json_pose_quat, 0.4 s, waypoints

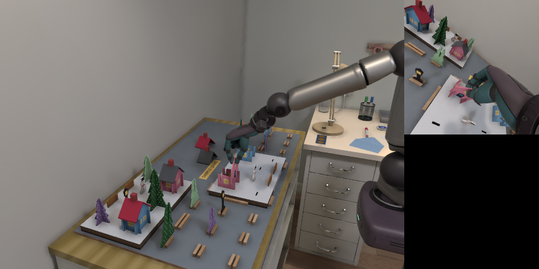R 555 116 129, 6 2 -100, 100 1 6, 0, tips 15 41 125, 24 55 125, 6 55 125, -10 43 56, -22 42 51. Base. Camera 282 1044 631, 36 -85 -39, -92 -39 0
{"arm": {"position": [0.555, 0.116, 0.129], "rotation": [0.013, 0.703, 0.711, 0.027], "gripper": 0.000, "thumb": [0.015, 0.041, 0.125], "index": [0.024, 0.055, 0.125], "middle": [0.006, 0.055, 0.125], "ring": [-0.010, 0.043, 0.056], "little": [-0.022, 0.042, 0.051]}, "base": [0.000, 0.000, 0.000]}

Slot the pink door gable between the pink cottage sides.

{"arm": {"position": [0.555, 0.115, 0.101], "rotation": [0.012, 0.703, 0.711, 0.025], "thumb": [0.016, 0.058, 0.118], "index": [0.022, 0.046, 0.122], "middle": [0.005, 0.046, 0.121], "little": [-0.021, 0.041, 0.051]}}
